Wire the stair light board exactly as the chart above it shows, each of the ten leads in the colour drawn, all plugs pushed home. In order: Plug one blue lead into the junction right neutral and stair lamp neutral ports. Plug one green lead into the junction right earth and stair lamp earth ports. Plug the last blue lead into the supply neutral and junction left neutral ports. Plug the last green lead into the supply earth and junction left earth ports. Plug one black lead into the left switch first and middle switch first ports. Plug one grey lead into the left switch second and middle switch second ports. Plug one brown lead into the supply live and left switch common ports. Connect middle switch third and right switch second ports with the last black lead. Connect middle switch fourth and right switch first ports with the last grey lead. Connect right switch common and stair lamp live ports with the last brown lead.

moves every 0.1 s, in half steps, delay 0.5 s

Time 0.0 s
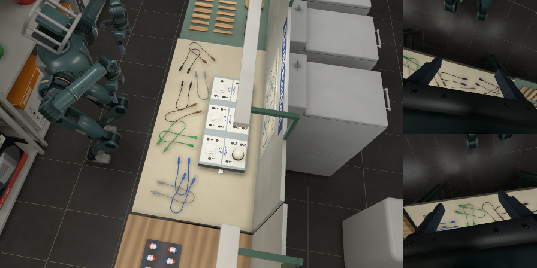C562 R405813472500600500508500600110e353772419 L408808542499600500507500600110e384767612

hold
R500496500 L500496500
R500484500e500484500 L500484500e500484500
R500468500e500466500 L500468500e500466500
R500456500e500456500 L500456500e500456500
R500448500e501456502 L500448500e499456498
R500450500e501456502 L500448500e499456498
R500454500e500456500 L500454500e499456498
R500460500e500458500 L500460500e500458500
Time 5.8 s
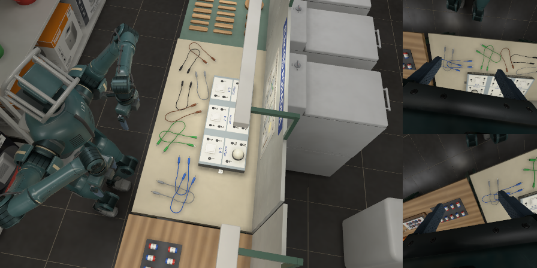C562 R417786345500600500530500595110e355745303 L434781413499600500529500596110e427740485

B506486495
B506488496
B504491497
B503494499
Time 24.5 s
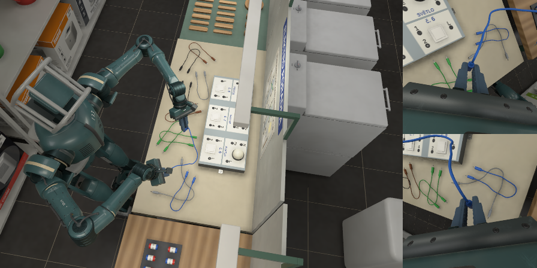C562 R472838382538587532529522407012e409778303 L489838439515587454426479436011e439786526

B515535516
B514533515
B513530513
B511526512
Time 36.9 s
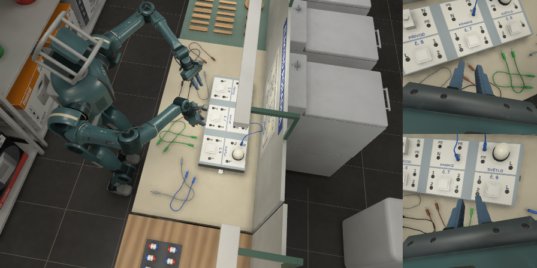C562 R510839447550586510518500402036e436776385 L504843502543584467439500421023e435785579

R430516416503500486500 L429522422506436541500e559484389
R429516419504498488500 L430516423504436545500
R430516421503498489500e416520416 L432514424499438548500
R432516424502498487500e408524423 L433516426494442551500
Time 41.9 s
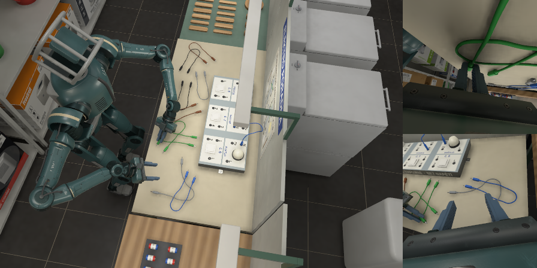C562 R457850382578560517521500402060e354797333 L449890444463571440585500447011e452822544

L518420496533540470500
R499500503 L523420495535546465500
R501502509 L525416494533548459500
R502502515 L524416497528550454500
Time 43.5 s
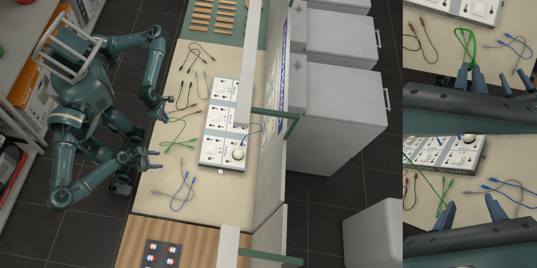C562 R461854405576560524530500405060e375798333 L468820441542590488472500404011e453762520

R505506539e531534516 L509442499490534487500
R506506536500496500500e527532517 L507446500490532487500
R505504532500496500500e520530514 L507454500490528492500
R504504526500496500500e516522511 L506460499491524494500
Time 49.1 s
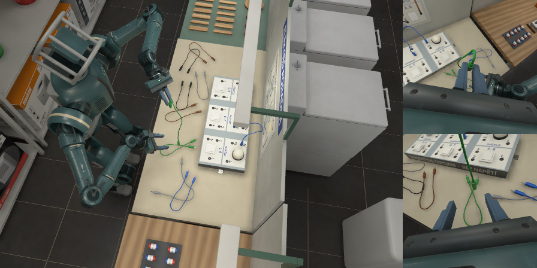C562 R465858427573561531539500408055e395816341 L472790441543571444421500439011e448760546

R537512510
R523504507
R509502504
hold
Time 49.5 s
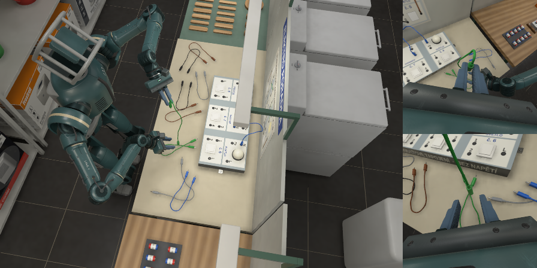C562 R475866428565570528539501408040e405817347 L472790441543571444421500439011e448760546

R500500500
R500500500500500500460
hold
hold
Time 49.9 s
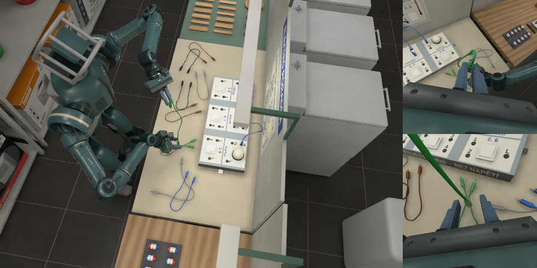C562 R481867430564572527539500408040e409817350 L472790441543571444421500439011e448760546

hold
hold
hold
L501502502
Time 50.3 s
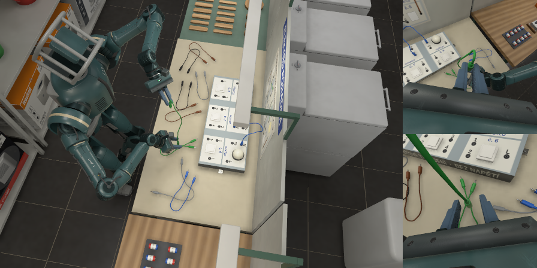C562 R481867430564572527539500408026e409817350 L472790441543571444421500439011e448760546

R496496493499500503500 L504508510501500502500
R493492485500498507500e495478489 L508518521501498506500
R488486472502498511500e486468481 L516532537502496511500
R484480463502498515500 L522544555504496514500
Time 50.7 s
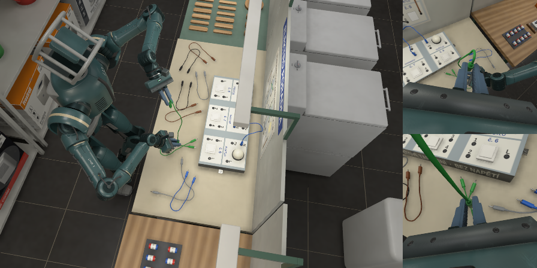C562 R481867430564572527539500408011e409817350 L472790441543571444421500439011e448760546

R479472454503498517500 L527558568504494518500
R477464451505498520500 L530570576505492523500
R482456455504498521500 L528582572505492523500
R485450464504498521500 L521590562505492520500
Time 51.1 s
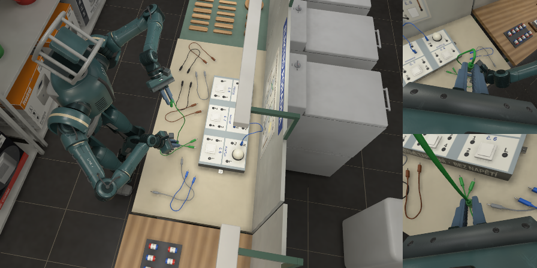C562 R479866427561574528539503408011e407814347 L474794445541573446422497438011e448763549

R491442477504496518500 L516600549504490518500e493540530
R496436486503496517500 L512602539506492517500e496538521
R499440491502498515500 L509594530504494514500e498534515
R501448497503500512500 L506580525505494511500e498530513
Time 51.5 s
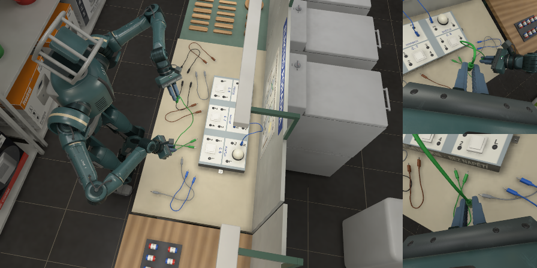C562 R474857416547582532540512409011e400805341 L480811462530581450427486433011e447773561

R499462498502500508500 L503556517502494508500
R499474498501498506500 L502536511501496506500
L502518503
hold
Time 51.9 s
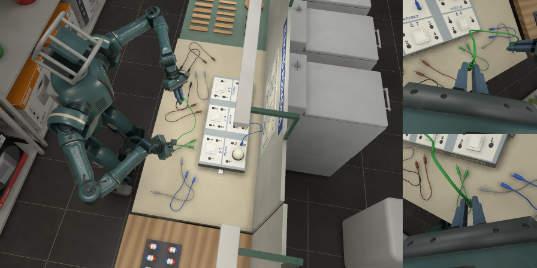C562 R473844413537586535540519410011e399799340 L482832470523586454433480429011e446782566

R500500500
hold
B501500500
B509500500
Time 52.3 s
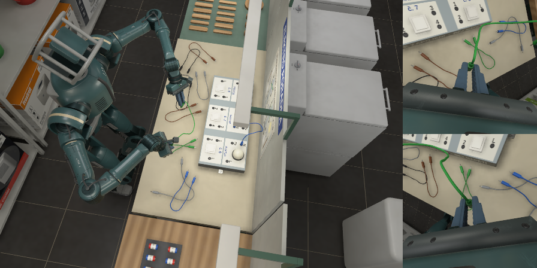C562 R473839413533587536540522411011e401797341 L482839472520587456435478427011e446786567

B524501500
B539502500
B549503501
L503502501 B550503501
B544502500
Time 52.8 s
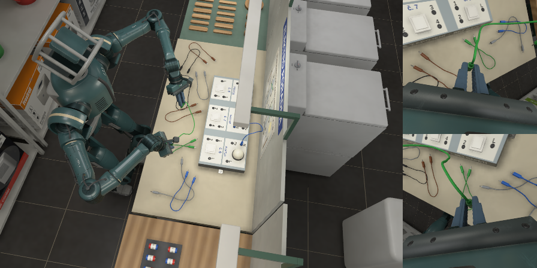C562 R475839413533587536540521411011e402797341 L484839472521587456435479427011e447786567

B532502500
B515501500
hold
hold
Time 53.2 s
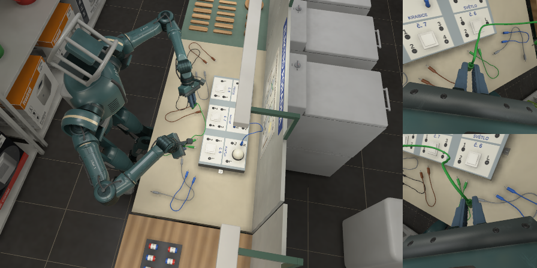C562 R496839411533587536540522411011e421797339 L505839470520587456435478427011e466786565

hold
hold
hold
hold
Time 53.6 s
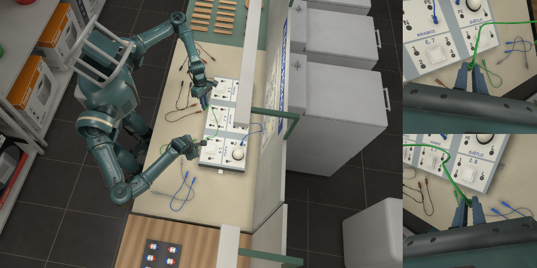C562 R502839410533587536540522411011e430797338 L512839469520587456435478427011e475786564

R510500505 L513502502
R524502513500502500500 L531504505500502500500
R543504521502504499500 L556508508502506499500
R562504528502506499500 L578510513501508497500
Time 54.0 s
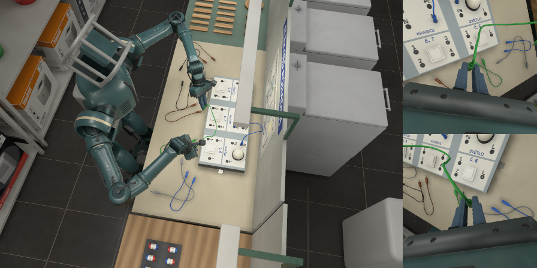C562 R501839410533587536540522411011e429797338 L511839469521587456435478427011e474786564

R579506536502508499500 L599512517501508497500
R587508543503508498500 L612516518501510497500
R589512546502508496500 L614520517500510496500
R587516546501508494500 L606526512500508493500
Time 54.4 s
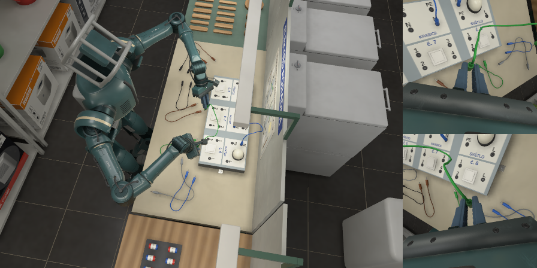C562 R506839413533587536539522411011e434797341 L517840470520587456434479428011e475787562

R578528544499506491500 L592536505500508488500
R569542544498504485500 L576548498498508485500
R558558542496502479500 L560558491496506482500
R546566537494500475500e519530535 L545566486493504476500
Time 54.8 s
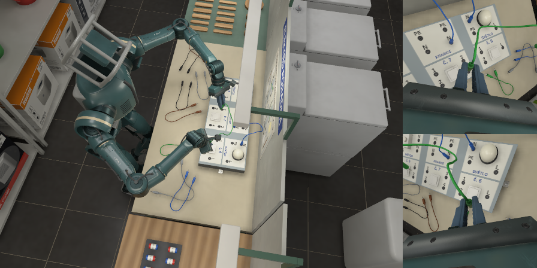C562 R524841421536586536534524409011e448799352 L540844474517587454428479434011e480792555

R535568530490500473500e512530528 L533568485490504473500
R529566524489500471500e511530526 L524566485489504471500
R524558516490500473500e505534520 L518556484489500474500
R521544511491498477500 L514544484489500478500
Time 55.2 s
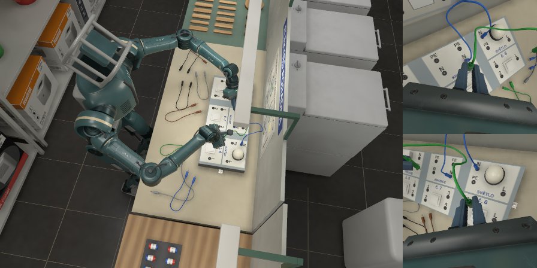C562 R541852432547582533533518407011e457803364 L558855473524584451422487439011e484800545

R517530508495498484500 L513528483493500485500
R517520508498500492500 L512520485496500490500
R515510505 L511508487
R510504505 L505504490
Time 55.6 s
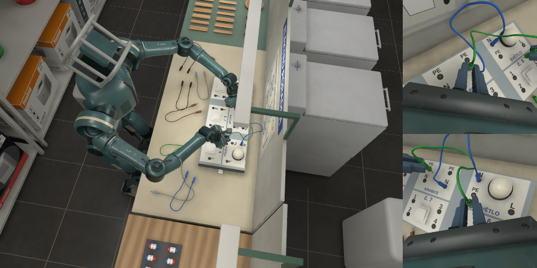C562 R547865436562574527535504407011e460810370 L563869470538573444419497441011e483810544

hold
hold
L500500500
hold
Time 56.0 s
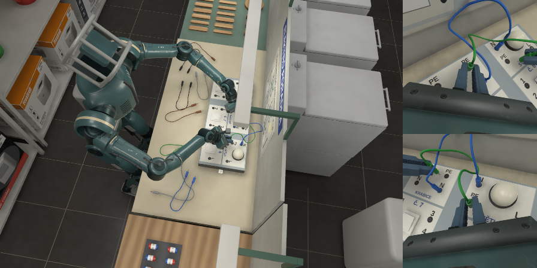C562 R551869438566571525536500407011e461814373 L565872466543569442419501441011e483815541

R502500499
R504502500 L501502497501500502500
R507506503 L503504493502500503500
R508508502 L505504492503500505500
R508508502 L505504492503500505500
R510506501 L503504493505500504500
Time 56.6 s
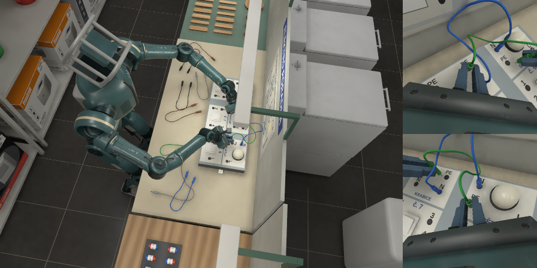C562 R551869438566571525536500407011e461814374 L566872466543569442419501441011e483815540

R508506502 L503506493505500504500
R504506500 L502508496
R501508502503500501500 L501508497
R500510500 L500508500
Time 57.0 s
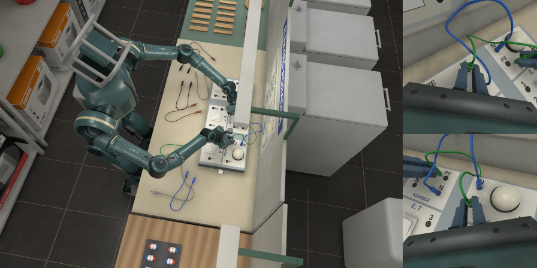C562 R553870439566571525536500407011e462814376 L566873464540572444419499441011e484815537

R500510500500500500500 L500508500
R500508500 L498508501
R500508500 L498508501
R500510500 L500510500
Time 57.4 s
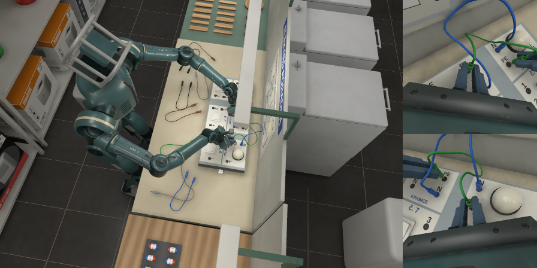C562 R554872439566571526536501407011e462815377 L567875464539574445419499441011e485815534

R500510500 L500512500
hold
R502502499 L502502499500500500500
L500502500
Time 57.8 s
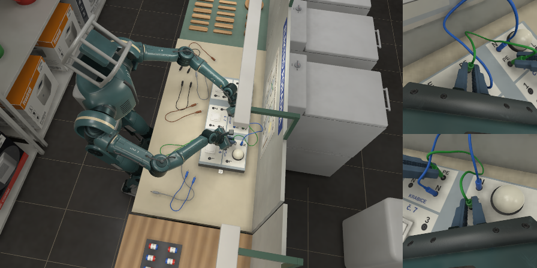C562 R554873439566571526536501407011e462816377 L567876464539573445419499441011e485816534

R500502500
hold
hold
hold
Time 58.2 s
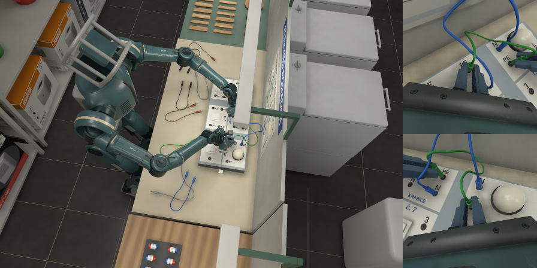C562 R554874439566571526536501407011e462817377 L567876464539573444419499441011e484816534

R499512498 L498512501501500502500
R499522498499500503500 L498522501502500503500
R499528498 L497530502
R496526498498500504500 L497528502505500504500
R496530498 L495532503
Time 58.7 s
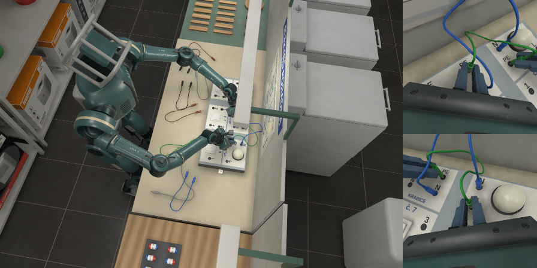C562 R554874439566571526536501407011e462817377 L567876464540573444419499441011e484816534

R495536496497502507500 L495538503
R495538496496502509500 L493542504507502507500
R495534496 L492536502
hold
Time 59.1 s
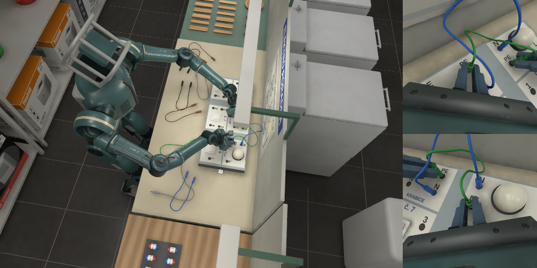C562 R554875439566570526536500407011e462818378 L567877464540573445419499441011e484817533

hold
R499518498499500506500 L498520501503500505500
R502506499499500503512 L503506501502500503512
R503502501501500502500 L504504500501500502500
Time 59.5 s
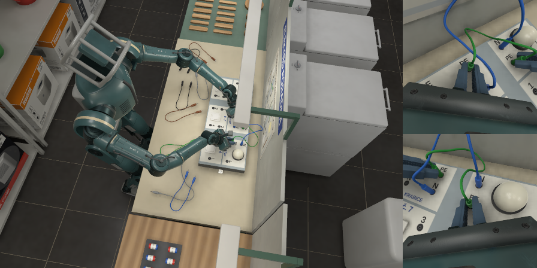C562 R554876439566570525536500407011e462818379 L567878464540573445419500441011e484818532

L503500498
hold
R498496501
R494496499 L498496504
R491490496 L494490509
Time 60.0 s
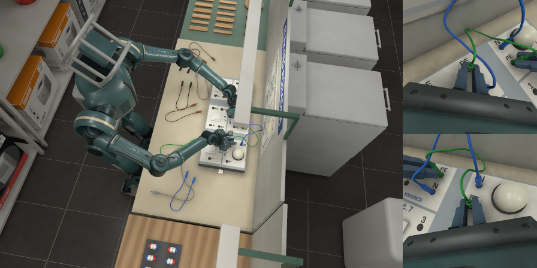C562 R554877439566571526536501407020e462819378 L567879464540574445419499441022e484818532

R483480492 L489478516
R472470489 L484468524
R460458485 L476454533
R448446480 L468444543
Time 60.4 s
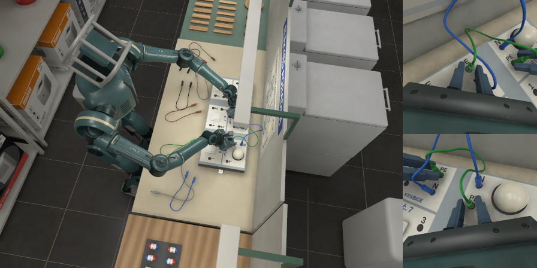C562 R554876439566571526536501407023e461818378 L567879464540574445419499441023e484817533

R441434477499500503500e477458444 L464432548501500502500
R436428476497500507500 L461424552505502504500
R436424476496500512500 L460420553510502508500
R439424477494500518500 L462420549513500511500
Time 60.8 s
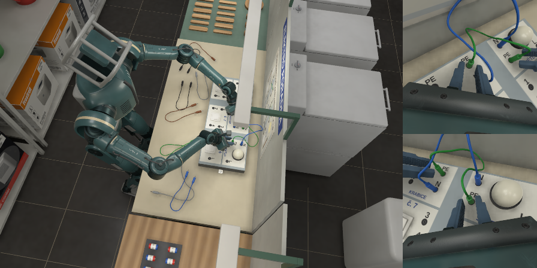C562 R549871437566571526536501407023e459816371 L564873468540574445419500441023e483812543

R450430479494500520500 L468428540517500513500
R460442485494498520500 L476440533517500513500
R473458491493498516500 L483458522512500512500
R482472494495500510500 L488472515507500507500
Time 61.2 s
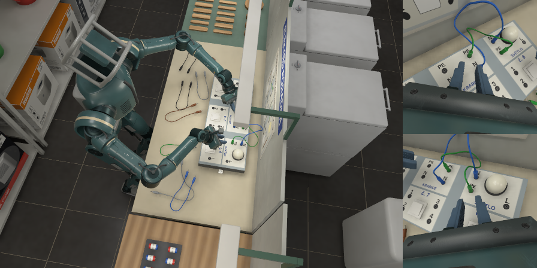C562 R536857432564573525535501406023e453806359 L556858479538576447419500441023e479802557

R492486498 L495486508505502504500
R497498499499500503500
L501502497500500500500
L500502500
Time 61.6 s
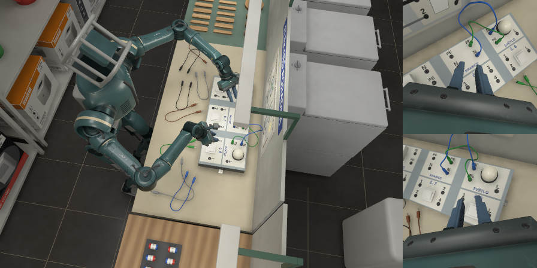C562 R526842428553582522536501407023e452797355 L550843487532584457420500440023e477793561

hold
L500500500
hold
B500499499
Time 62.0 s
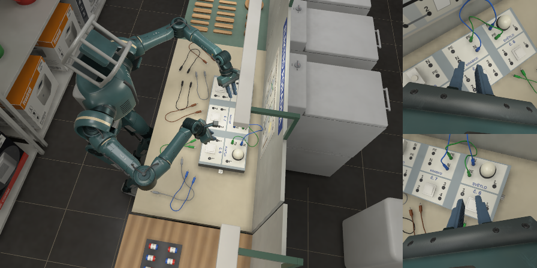C562 R524840427550584520536501407023e452796355 L549841488530586459419499441023e477792561

B499496496
B498491493
B497486489
B496482485
B495479481
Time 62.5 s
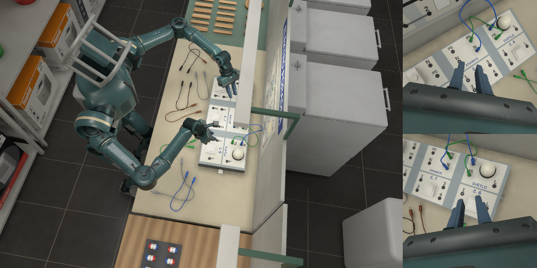C562 R524840427550584520536501407023e452796355 L549841489530586459420499441023e477792561

B494475478
B493471475
B493468473
B492466471
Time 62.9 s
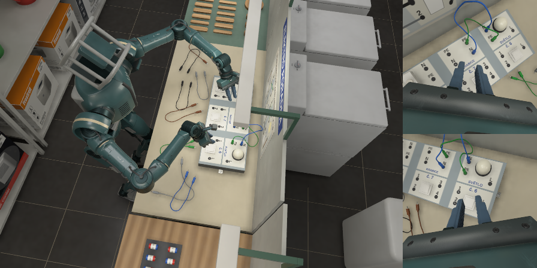C562 R521840418551584518533501406023e446796348 L548841478528586458418499443023e478792553

B491465469
B491464468
B491463467
B491463467
